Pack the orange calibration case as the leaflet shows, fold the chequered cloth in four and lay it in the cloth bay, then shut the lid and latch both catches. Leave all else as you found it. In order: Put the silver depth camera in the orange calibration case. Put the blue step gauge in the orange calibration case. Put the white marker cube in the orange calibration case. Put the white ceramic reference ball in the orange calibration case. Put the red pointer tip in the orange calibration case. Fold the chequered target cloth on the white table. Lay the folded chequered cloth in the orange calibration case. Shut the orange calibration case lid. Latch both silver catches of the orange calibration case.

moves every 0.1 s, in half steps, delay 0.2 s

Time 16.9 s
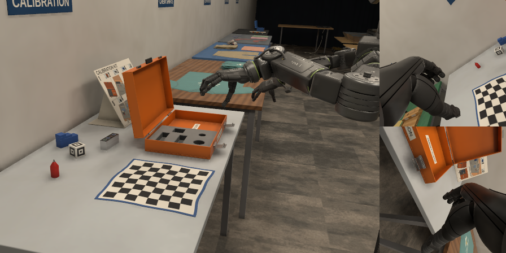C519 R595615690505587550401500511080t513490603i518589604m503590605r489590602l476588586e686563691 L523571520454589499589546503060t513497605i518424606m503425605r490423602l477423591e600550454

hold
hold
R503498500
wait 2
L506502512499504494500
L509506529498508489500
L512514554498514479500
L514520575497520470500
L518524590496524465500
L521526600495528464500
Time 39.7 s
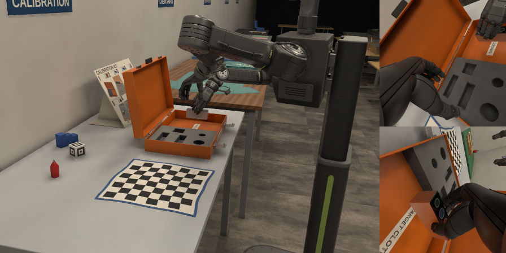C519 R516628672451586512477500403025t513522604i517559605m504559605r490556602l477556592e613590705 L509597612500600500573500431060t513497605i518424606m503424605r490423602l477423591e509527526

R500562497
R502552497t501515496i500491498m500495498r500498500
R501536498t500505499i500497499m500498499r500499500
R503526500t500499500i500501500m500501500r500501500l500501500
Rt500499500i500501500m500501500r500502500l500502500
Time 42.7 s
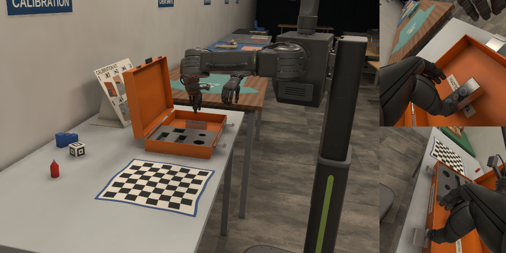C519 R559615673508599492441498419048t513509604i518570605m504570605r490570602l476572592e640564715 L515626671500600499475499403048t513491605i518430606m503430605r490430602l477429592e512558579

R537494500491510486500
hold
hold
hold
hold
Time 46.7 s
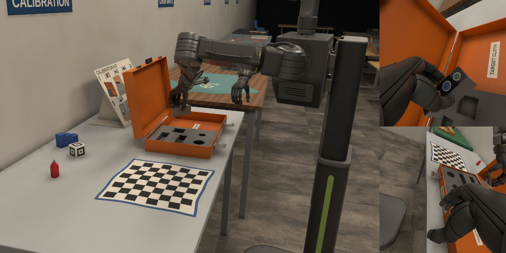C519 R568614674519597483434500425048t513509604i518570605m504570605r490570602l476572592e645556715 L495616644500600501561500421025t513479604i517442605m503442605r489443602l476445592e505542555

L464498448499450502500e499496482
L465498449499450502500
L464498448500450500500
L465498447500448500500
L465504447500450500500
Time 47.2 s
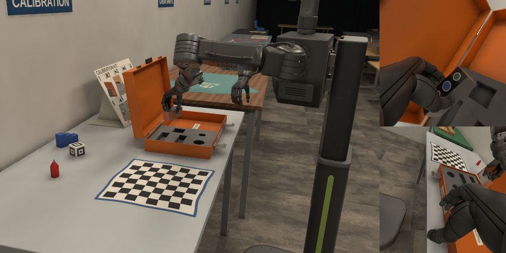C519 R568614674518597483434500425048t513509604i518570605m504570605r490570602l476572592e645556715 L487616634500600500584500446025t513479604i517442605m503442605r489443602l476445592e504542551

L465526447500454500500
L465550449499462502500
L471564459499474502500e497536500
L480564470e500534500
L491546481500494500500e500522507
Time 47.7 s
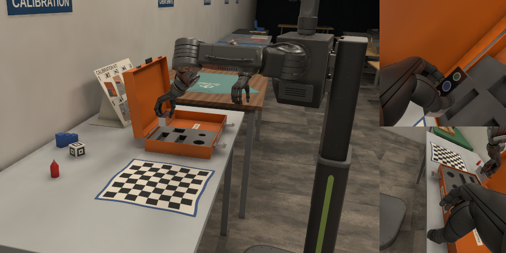C519 R568614674518597483434500425048t513509604i518570605m504570605r490570602l476572592e645556715 L480622625500600500596500472025t513479604i517442605m503442605r489443602l476445592e504547548

Le500514503
hold
hold
hold
L500498497
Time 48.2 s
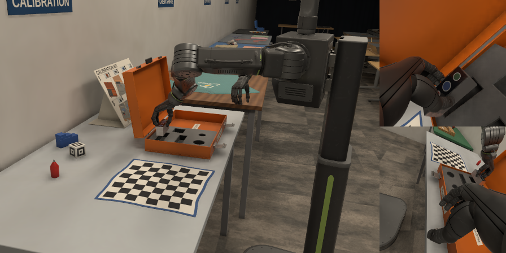C519 R568614674519597483434500425048t513509604i518570605m504570605r490570602l476572592e644556715 L479628623500600500597500475025t513479604i517442605m503442605r489443602l476445592e504549549

L500500497
L501508498500504500500m501508497r501504499l499500500
L501518498499508502500
L501524498
L501524498502506501500
L501522498502504501500
L501520498
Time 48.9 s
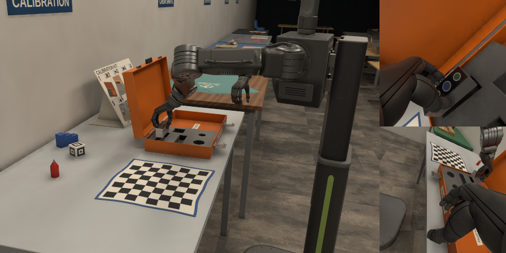C519 R568614674519597483434500425048t513509604i518570605m504570605r490570602l476572592e644556715 L479631623499600500596501472025t513479604i517442605m503442605r490443602l476445592e504552549

L501522498
L501526498t499483495i501509497m500506498r500503499l501501500
L502528497t499494499i500503499m500502499r500501500l501500500
L502524497t500501500i500499500m500499500r500499500l500499500
L502516497t500501500i499498500r500498500l499498500
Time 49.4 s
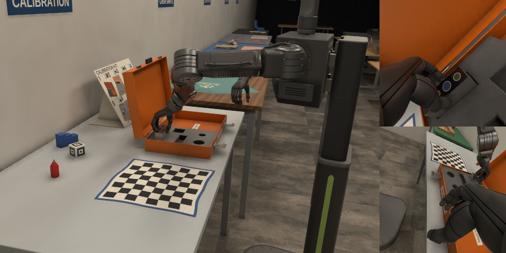C519 R568614674519597483434500425048t513509604i518570605m504570605r490570602l476572592e644556715 L479636623499600500596501471025t513480605i518442605m503442605r490443602l476445592e504555550

Lt500501500i500498500m500498500r500498500l499497500
Lt500502500i500498500m500497500r500497500l500497500
Lt500506500i500495500m500494500r500494500l500493500
L500500497t500508499i500493500m500493500r500492500l500490500
L500496497t500508499i500495500m500495500l501491500
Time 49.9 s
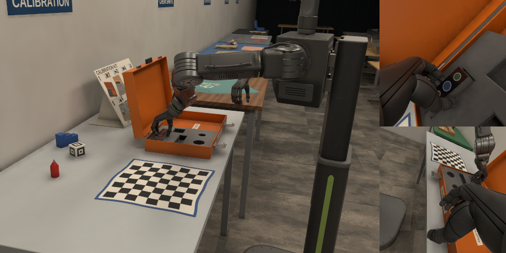C519 R569614674518597483434500425048t513509604i518570605m504570605r490570602l476572592e644556715 L479638623499600500596501471031t513482605i517439605m503439605r489440603l476442592e504557550

L500480497t500506499m500498500l501494500e498484499
L501456496t500502500i501499500m500498500r500498500l501496500e497468498
L501424486t500501501i501497500m500497500r500497500l500496500
L500402470l500497500
L497406436i500498500
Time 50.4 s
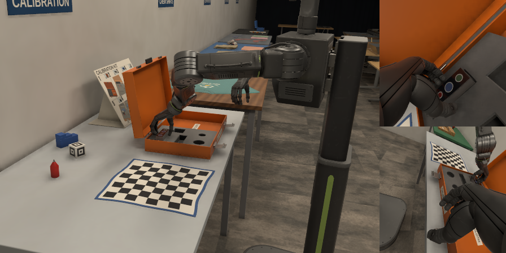C519 R568614674519597483434500425048t513509604i518570605m504570605r490570602l476572592e644556715 L479635623499600500596501471045t513491604i518433605m503433605r489432602l477430592e504553549

L495424402e508446399
L491450374e516460380
L489468360500500497500e526470370
L485480355e536482363
L484484354e546490367
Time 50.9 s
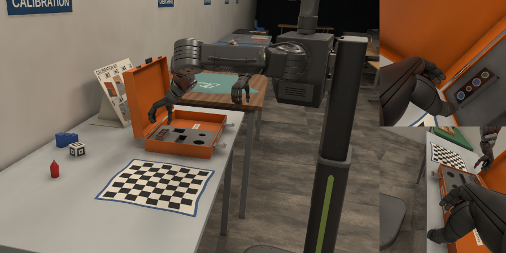C519 R568614673518597483434500425048t513509604i518570605m504570605r490570602l476572592e644556715 L477620608498600501596502471048t513491605i518431605m503430605r489430602l477428592e505543529

L479486360e553506370
L474486367498500499500e559514380
R501498498 L468486375e559514397
L465488382
L466488401
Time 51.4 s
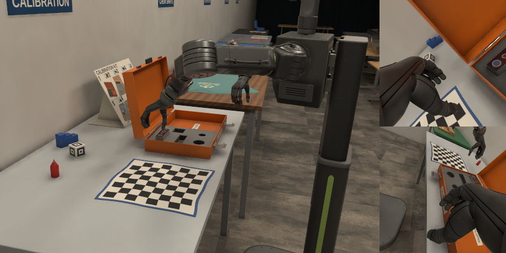C519 R568614673518597483434500425048t513509604i518570605m504570605r490570602l476572592e644556715 L473617581500600500596500471048t513491605i518431605m503430605r489430602l477428592e515543504

L472492420
L481494449
L490496473
hold
hold
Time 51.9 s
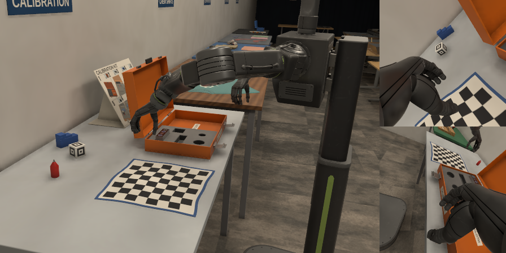C519 R568614673519597483434500425048t513509604i518570605m504570605r490570602l476572592e644556715 L467615565500600500596500471048t513491605i518431605m503430605r489430602l477428592e523544494

hold
hold
B503506495
B509516486
B516528475
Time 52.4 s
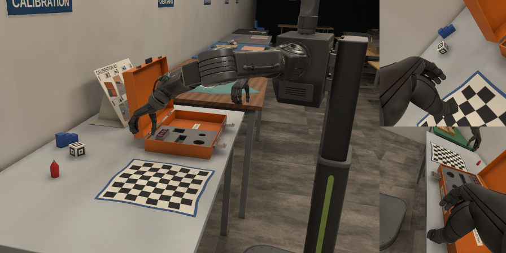C519 R568614673518597483434499425048t513509604i518570605m504570605r490570602l476572592e644556714 L467615564500600500595500470048t513491605i518431605m503430605r489430602l477428592e522544494

B523538466
B528547458
B532553452
B534556449
B535557448
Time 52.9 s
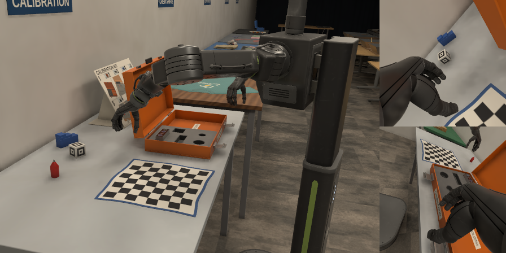C519 R560614665516597481425500434048t513509604i518570605m504570605r490570602l476572592e641556697 L445615570500600500591500459048t513491605i518431605m503430605r489430602l477428592e492544494

B534556450
B531552453
B527545459
B522537467
B515527477
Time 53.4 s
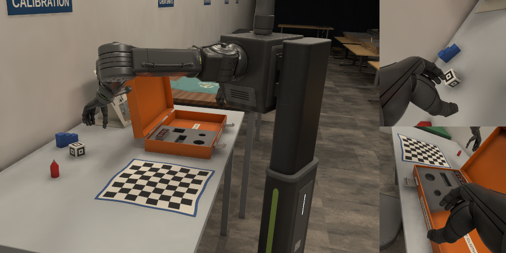C519 R547614656513597479415500448048t513509604i518570605m504570605r490570602l476572592e633556674 L418616582500600500583500444048t513491605i518431605m503430605r489430602l477428592e451544499

B508515487
hold
hold
hold
hold
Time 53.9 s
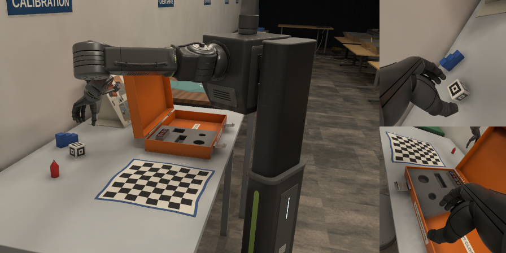C519 R544614655512597478412500452048t513509604i518570605m504570605r490570602l476572592e630555668 L412615586500600500580500440048t513491605i518431605m503430605r489430602l477428592e441544502

hold
hold
hold
hold
hold
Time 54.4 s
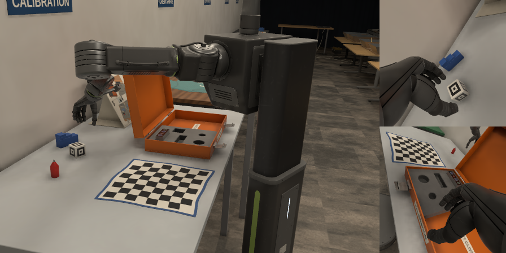C519 R544614655512597478412500452048t513509604i518570605m504570605r490570602l476572592e630556668 L412615586500600500580500440048t513491605i518431605m503430605r489430602l477428592e441544502

hold
hold
L488502509
L473504523
L451508543500498500500
L432512562
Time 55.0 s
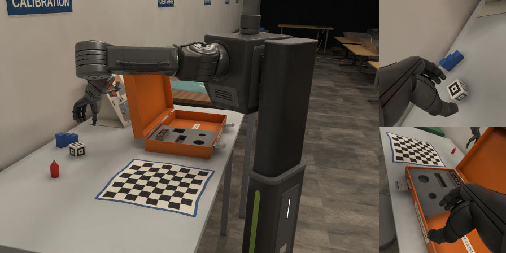C519 R544614655512597478412500452048t513509604i518570605m504570605r490570602l476572592e630556668 L411615587500600500580500440048t513491605i518431605m503430605r489430602l477428592e440544503

L417514575500496500500
L409516582502496501500e477504615
L404516586502494501500e483508624
L404518586e491516627
L411526581
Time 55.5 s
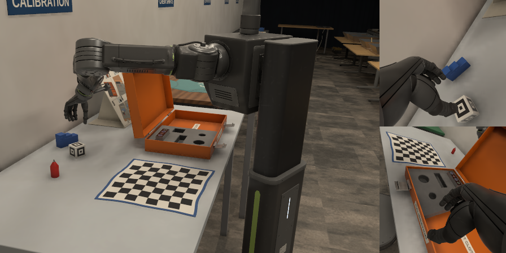C519 R544614655512597478412500452048t513509604i518570605m504570605r490570602l476572592e630556668 L397618600501600499581499441048t513491605i518431605m503430605r489430602l477428592e436545522

L419538572500496503500
L440548555
L458546536
L479534519
hold
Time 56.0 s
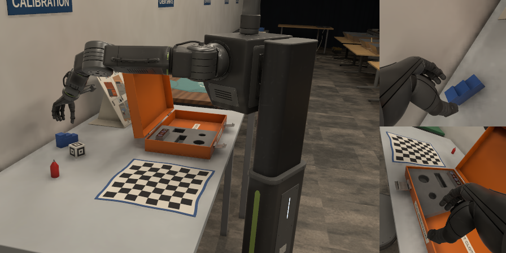C519 R544614655512597478412500452048t513509604i518570605m504570605r490570602l476572592e630556668 L381625614501600499582498443048t513491605i518431605m503430605r489430602l477428592e437552543

hold
hold
L501500498502500501500
hold
hold
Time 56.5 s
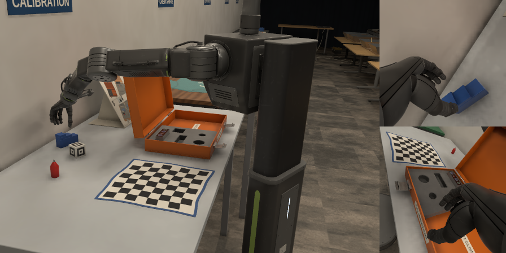C519 R544614655512597478412500452048t513509604i518570605m504570605r490570602l476572592e630556668 L379628616500600499583499444048t513491605i518431605m503430605r489430602l477428592e437555545

L502518497t500498500i500502500m500502500r500502500l500502500
L502536497t500495500i500503500
L502560497t500499500i500502500
L501570498t500495499i500503500m500502500r500505500l500505500
L502570497t501488498i500507499m500504499r500507500l500507500
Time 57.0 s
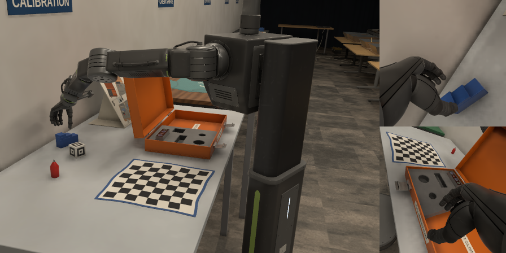C519 R544614655512597478412500452048t513509604i518570605m504570605r490570602l476572592e630556668 L379632616500600500583500444044t513489605i518433605m503432605r489431602l477430592e438558546

L502560497t500496500i500505500m500505500r500504500l500503500
L502540497t500494500i500508500m500509500r500506500l500506500
Lt499503501i500503501m500510501r500506500
Li500504500m500505500
Lt500499500i500501500m500500499r500506500l500505500
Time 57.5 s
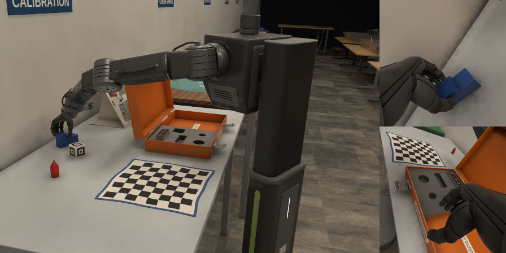C519 R544614655512597478412500452048t513509604i518570605m504570605r490570602l476572592e630556668 L379643616500600500583500444029t513481604i518440605m503439605r489439603l477437592e440565550

Lt501488498i500505499m500501499l500505500
Lt502480495i500509498m500504499r500504499
Lt502477493i499510497m500505498r500505498
L501494498i499510497r501506498l500502499
L501478498t501478493i499512496m500506498r501505498l500502499e496482499
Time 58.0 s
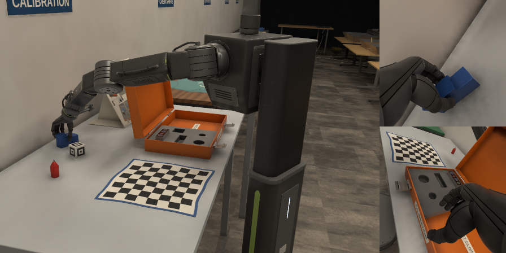C519 R544614655512597478412500452048t513509604i518570605m504570605r490570602l476572592e630556668 L379644616500600500583500444025t513481604i518443605m503442605r489443603l477444592e440566550

L501456498e491466488
L502420497i500513497r500504499e483442475
L504388498t499478493r500503499e482428464
Re496504502 L512364497502506501500e480418453
L521364495500514500500e485420447
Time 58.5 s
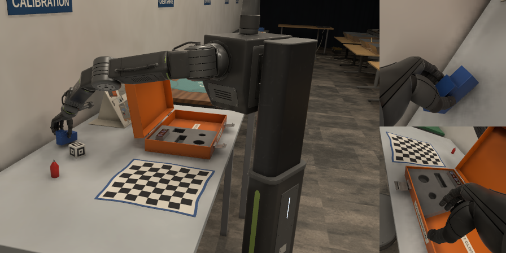C519 R544614655512597478412500452048t513509604i518570605m504570605r490570602l476572592e630555668 L379638616500600500583500444025t514480604i517442605m503443605r489445602l477445591e438558547

L538392493500528500500e487438443
L550428492500538500500e494460444
L562462491501546498500e495478446
L564482490501548498500
L564490490501550498500t498478493i500513496m501506498
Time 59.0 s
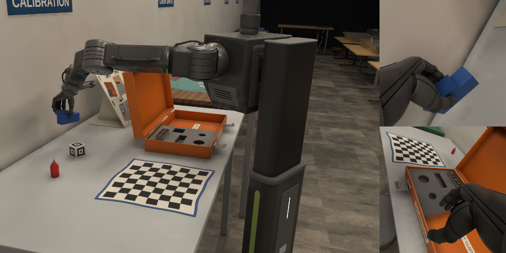C519 R544614655512597478412500452048t513509604i518570605m504570605r490570602l476572592e630555668 L384617615499600500574501433025t514480604i517442606m503443605r489444602l477445591e436547536

L563494492501548498500
L562496491500548500500
L559496491500546500500
L558496493500544500500
L556496492501542498500
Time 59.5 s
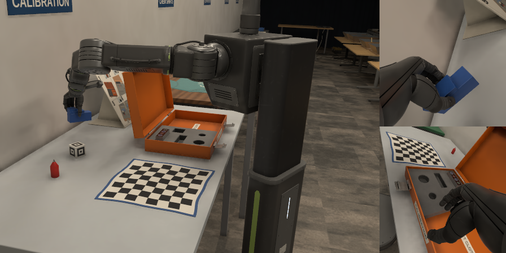C519 R544614655512597478412500452048t513509604i518570605m504570605r490570602l476572592e630555668 L396616613499600500549500413025t513480604i517443605m503443605r489444602l477445591e435547528

L556496492501542498500
L553496492501542498500
L549494494501536498500
L539496494500530500500
L527496497t497478493r501503500l501501500
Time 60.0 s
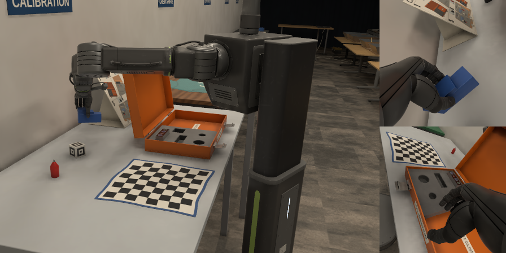C519 R544614655512597478412500452048t513509604i518570605m504570605r490570602l476572592e630555668 L406616612500600500523500403025t513480604i517443605m503443605r489444602l477445591e436549523

L514496498500510500500
L507496498
hold
hold
hold
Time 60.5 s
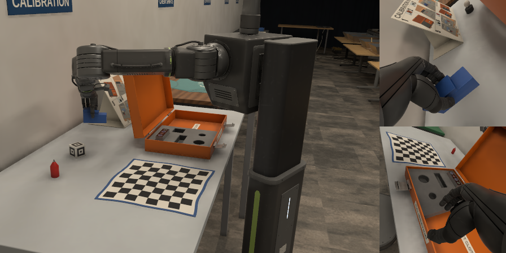C519 R544614655512597478412500452048t513509604i518570605m504570605r490570602l476572592e630555668 L410616612500600500513500401025t512480604i517443605m503443605r490444603l477444591e436549522

hold
hold
L503496500
hold
hold
Lt499478493r500504499l499501500
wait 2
B501498503
B502492512
B505484526
L504498501t500478493l501502500 B508475540
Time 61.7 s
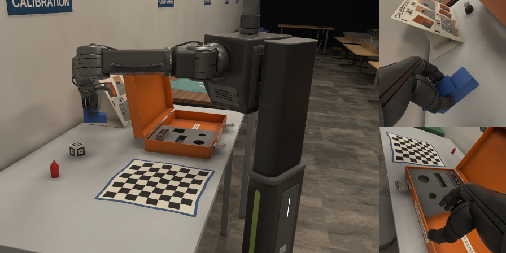C519 R544614655512597478413500451048t513509604i518570605m504570605r490570602l476572592e629555670 L410616611500600501513501401025t512480604i517443605m503443605r490444603l476444592e437549521

B511468552
B514461563
B516456571
B517453576
B518452579
